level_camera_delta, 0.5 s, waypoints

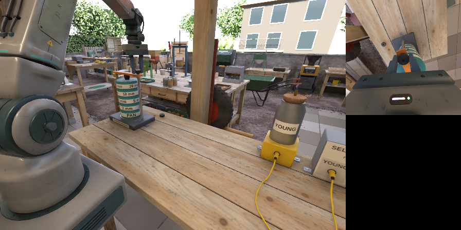R -174 113 803, 0 100 -1, -81 -1 -59, 30. Base. Camera 408, 0 40 92, 100 1 0

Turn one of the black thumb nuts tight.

R499499499499630499470 B500500500
